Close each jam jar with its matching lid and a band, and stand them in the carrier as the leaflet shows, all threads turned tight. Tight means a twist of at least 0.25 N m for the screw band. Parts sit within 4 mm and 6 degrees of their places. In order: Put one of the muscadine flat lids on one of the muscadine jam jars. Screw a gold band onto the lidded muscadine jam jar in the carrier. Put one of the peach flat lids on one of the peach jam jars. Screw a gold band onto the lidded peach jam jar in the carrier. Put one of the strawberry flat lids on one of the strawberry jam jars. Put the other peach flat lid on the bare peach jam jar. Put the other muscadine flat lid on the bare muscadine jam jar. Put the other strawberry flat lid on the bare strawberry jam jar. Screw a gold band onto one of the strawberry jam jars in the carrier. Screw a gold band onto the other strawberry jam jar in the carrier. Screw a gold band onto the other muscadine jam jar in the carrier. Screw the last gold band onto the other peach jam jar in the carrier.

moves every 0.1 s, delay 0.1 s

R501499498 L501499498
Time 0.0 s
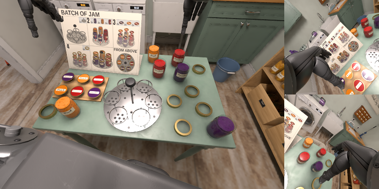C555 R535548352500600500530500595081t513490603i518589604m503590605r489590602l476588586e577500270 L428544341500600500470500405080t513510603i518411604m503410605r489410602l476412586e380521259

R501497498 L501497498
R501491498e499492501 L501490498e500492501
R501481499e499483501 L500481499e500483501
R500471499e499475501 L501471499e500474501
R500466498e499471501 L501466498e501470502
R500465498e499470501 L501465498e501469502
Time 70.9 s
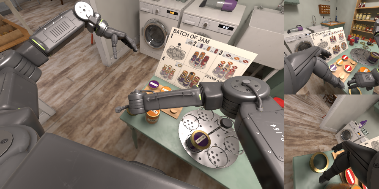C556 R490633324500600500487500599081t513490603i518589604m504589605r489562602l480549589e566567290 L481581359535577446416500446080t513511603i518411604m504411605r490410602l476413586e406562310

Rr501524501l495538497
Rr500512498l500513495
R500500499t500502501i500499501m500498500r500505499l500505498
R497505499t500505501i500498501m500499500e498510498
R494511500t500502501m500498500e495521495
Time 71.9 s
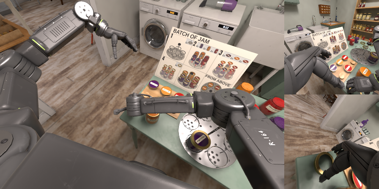C556 R487640324500600499487500599081t513492604i518587605m503587605r489588602l476587586e563577287 L481581359535577446416500446080t513511603i518411604m504411605r490410602l476413586e407562310

R499515499501500500500e497523489
Re498515492
hold
hold
hold
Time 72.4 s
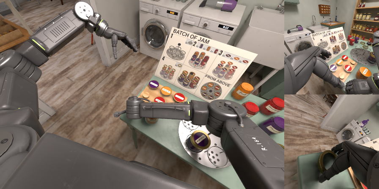C556 R486646325500600500487500599081t513491604i518587605m503587605r489588602l476587586e562585284 L481582359535577446416500446080t513511603i518411604m504411605r490410602l476413586e406562310

R501500499
hold
Rt500502501i500498501m500498500r500498500l500499500
Rt500504501i500496500m500495500r500495500l500498501
Rt500505501
Ri500496500m500495500r500495500l500498502
Rt500502500i500496500m500495500r500495500l501499501
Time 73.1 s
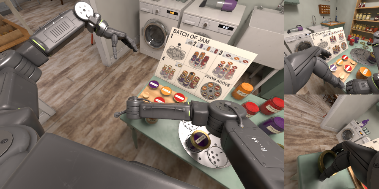C556 R486646325500600500487500599075t513495605i518582605m503582605r490583602l476585587e562586283 L481582359535577446416500446080t513511603i518411604m504411605r490410602l476413586e407562310

Ri500495500m500495500r500495500
Rt500497499m500499500r500495500l501496502
Rt499500500i500499500r500495500l500494503
Rt500508502i500497501m500498500l500493503
Rt500518503i500491501m500493500r500495500l500493502
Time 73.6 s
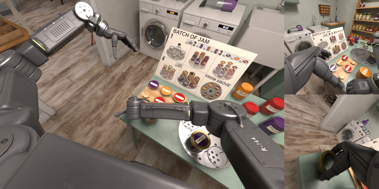C556 R486646325500600500487500599073t513494604i518578605m503580605r490576602l477580590e562586283 L481582359535577446416500446080t513511603i518411604m504411605r490410602l476413586e407562310

Rt501520502i500489500r500497500
Rt500518502m500493500
R501498499r500497500
R501490499t499516501e501501500
R501478498500498500500e504496502
R502462498500492500500
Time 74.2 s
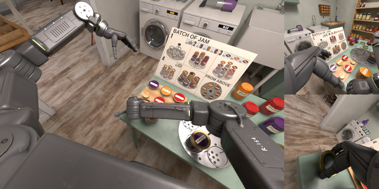C556 R487645325500600500487500599068t513497605i518577605m503578605r489574602l477574591e563586283 L481582359535577446416500446080t513511603i518411604m504411605r490410602l476413586e407562310

R503449498500484500500
R508441496500474500500
R512439495500465500500
R517444493500459500500e543455503
R521452491500456500500e545456498
